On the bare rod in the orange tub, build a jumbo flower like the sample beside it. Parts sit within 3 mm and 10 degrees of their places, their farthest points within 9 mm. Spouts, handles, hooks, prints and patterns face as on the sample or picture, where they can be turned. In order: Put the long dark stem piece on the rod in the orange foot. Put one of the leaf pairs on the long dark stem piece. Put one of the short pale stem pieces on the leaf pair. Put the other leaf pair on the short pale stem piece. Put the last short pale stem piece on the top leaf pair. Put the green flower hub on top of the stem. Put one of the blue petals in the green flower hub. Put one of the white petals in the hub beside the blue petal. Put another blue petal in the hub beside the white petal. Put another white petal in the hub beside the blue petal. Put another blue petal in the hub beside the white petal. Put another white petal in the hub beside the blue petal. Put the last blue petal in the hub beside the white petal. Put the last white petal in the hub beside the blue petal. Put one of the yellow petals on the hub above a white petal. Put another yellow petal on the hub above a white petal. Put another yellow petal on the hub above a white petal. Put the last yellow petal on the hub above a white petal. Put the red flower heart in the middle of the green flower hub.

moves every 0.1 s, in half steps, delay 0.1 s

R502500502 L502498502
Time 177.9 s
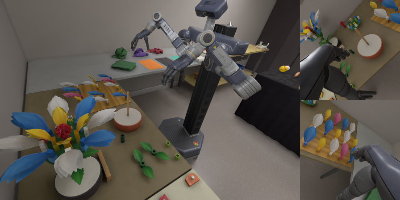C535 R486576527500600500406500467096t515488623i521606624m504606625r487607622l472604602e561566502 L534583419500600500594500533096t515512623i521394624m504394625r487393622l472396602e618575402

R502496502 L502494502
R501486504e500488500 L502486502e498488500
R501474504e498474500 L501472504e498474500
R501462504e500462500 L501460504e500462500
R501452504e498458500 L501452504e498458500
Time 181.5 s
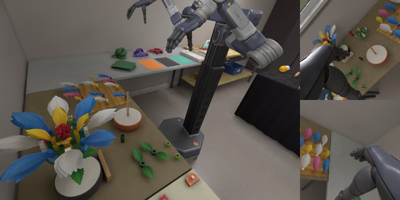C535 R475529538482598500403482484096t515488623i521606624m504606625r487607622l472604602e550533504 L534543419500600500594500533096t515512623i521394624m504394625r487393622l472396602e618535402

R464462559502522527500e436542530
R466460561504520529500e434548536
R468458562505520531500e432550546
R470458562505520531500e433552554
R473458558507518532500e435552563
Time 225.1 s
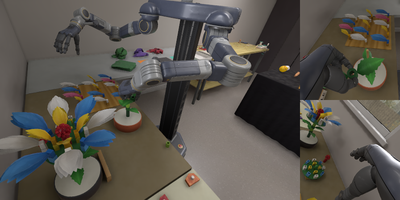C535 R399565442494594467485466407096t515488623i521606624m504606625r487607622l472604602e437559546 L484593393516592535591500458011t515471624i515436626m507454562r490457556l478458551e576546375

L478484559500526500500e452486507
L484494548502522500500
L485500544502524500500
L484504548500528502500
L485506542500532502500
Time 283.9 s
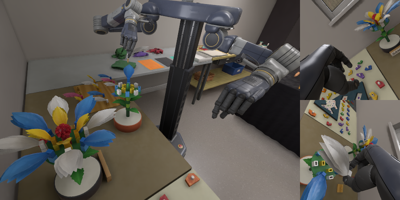C535 R476560432478597490525495403003t515534624i516558625m507545563r490543556l478542551e422540507 L554565333470594483582535546019t515477625i515429626m507456574r490460566l479461559e644544406

R535530483498462500500e506534491
R530538489498462500500t502507498i500495499e509546497
R526544492500462498500
R517552495500462498500
R511558496498462498500t501507498i501493498
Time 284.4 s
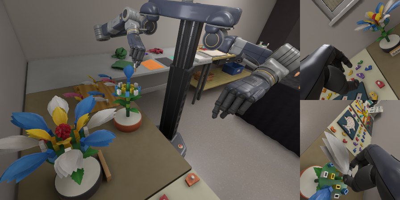C535 R485570427484597483558495419003t516534624i516559625m507545563r490543556l478542551e424551504 L554565333470594483582535546019t515477625i515429626m507456574r490460566l479461559e644544406

R506556499498466498500
R502548502498474500500
R500532502498482500500e510522516
R499514504e503504509
hold
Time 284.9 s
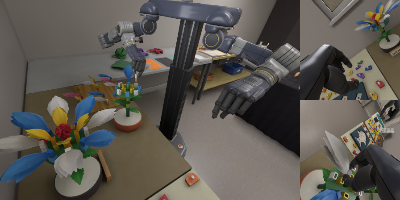C535 R486583426490597479576494436003t516534624i516559625m507545563r490543556l478542551e428563510 L554565333470594483582535546019t515477625i515429626m507456574r490460566l479461559e644544406

hold
R500498502
hold
hold
R497500504
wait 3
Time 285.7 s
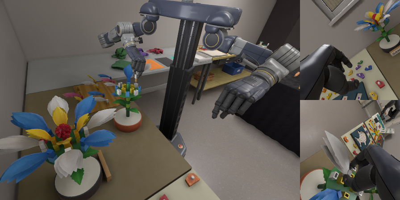C535 R486583426490597479576494435003t516534624i516559625m507545563r490543556l478542551e428563510 L554565333470594483582535546019t515477625i515429626m507456574r490460566l479461559e644544406

R499504506500494500500
R501508506498488500500
R499512506
R499514504500496500500t499507498i501492497
R502516502500500500500
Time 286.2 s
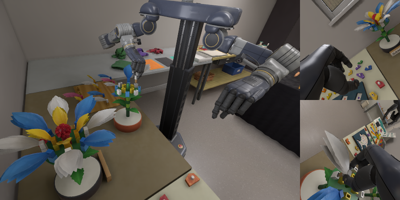C535 R486585427491597478579493440003t516534624i516559625m507545563r490543556l478542551e428565512 L554565333470594483582535546019t515477625i515429626m507456574r490460566l479461559e644544406

R502516502500502500500
R502510502
R500504502500502500500
hold
hold
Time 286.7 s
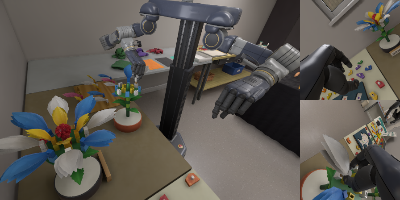C535 R486588427491597478579493439002t515534624i516559625m507545563r490543556l478542551e429567513 L554565333470594483582535546019t515477625i515429626m507456574r490460566l479461559e644544406

hold
Rt502507498i501493498
R500504502500502502500t502511497i502489497
R500512502500508502500t502512496i502488496
R500520502500512500500i502487496
R499522504500512500500
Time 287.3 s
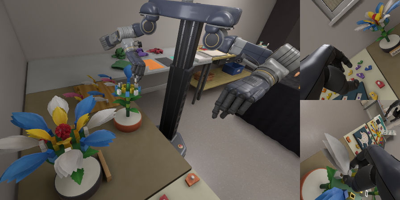C535 R486589427490597478577494437002t515535623i516559625m507545563r490543556l478542551e430567513 L554565333470594483582535546019t515477625i515429626m507456574r490460566l479461559e644544406

R499516504500508500500
R500508502500504500500
R500506502502494500500
R500500502502482500500
R500498502500480500500t501506499i501493498
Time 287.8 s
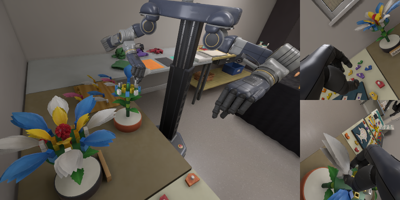C535 R486591427489597479574494433001t515536623i516559625m507545563r490543556l478542551e431569514 L555565333470594483582535546019t515477625i515429626m507456574r490460566l479461559e644544406

Rt499500500i500500499
Rt499499500i500502500
R500500502t499498500i499503500
Rt500498500i500502500
hold
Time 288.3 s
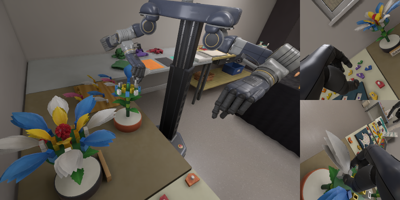C535 R486591427491597478580494440005t515533624i516561625m507545563r490543556l478542551e430568514 L554565333470594483582535546019t515477625i515429626m507456574r490460566l479461559e644544406

hold
hold
R498488500e493486495
R493468495
R491466494
R494482499i500501500m500500501r500500501l500500501
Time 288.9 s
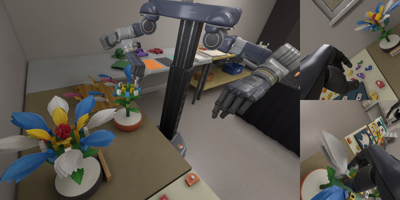C535 R485588426491597478580494440006t515532624i516562625m507545563r490543556l478542551e429566512 L554565333470594483582535546019t515477625i515429626m507456574r490460566l479461559e644544406

Rt500499500i499502500m500498504r500500503l500499504
Rt500498500m500499503r500499503l500499503
R502500502m500499507r500498506l501498505
R502496502t500498500m500500505r500499504l500500503
R502490502t500498501r500500504l500500503
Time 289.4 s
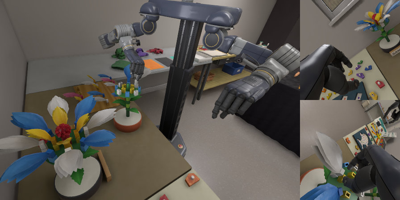C535 R485586425491597478580494440008t515531624i515564625m507544567r490541560l478540555e428564511 L554565333470594483582535546019t515477625i515429626m507456574r490460566l479461559e644544406

R500476502500502500500t500496501i500503500m500500502r500500502l500500502
R500460502500506500500m500500502r500500502
R500442502500512500500m499500502r500500502l501500501
R500420502500518500500m499500502r500500502l501500501e480440471
R500414502500520500500m500500502r500499501e480430471
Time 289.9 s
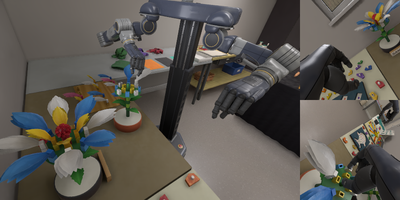C535 R485577425490597478577494436014t515527625i515567625m507543572r490541565l478540558e426559508 L554565333470594483582535546019t515477625i515429626m507456574r490460566l479461559e644544406

R502428502500516500500r500499501l500499501
R502454502500510500500
hold
R500496502500502500500
hold
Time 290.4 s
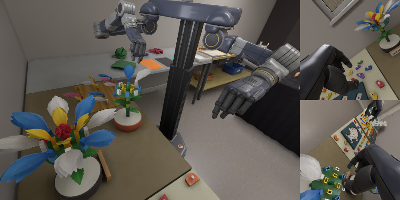C535 R485562425487597480568494427014t515526625i515568625m507543574r490540566l478539559e423547502 L554565333470594483582535546019t515477625i515429626m507456574r490460566l479461559e644544406

hold
B498503500
B492513500
B483526500
B476537500
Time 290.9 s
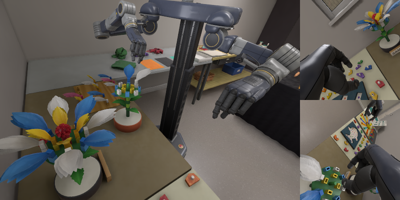C535 R486562425488597480568494427014t515526625i515568625m507543574r490540566l478539559e425546502 L555565333470594483582534546019t515477625i515429626m507456574r490460566l479461559e647544406

B472544500
B471546501
B473542501
B479533500
R485502504 B487520500
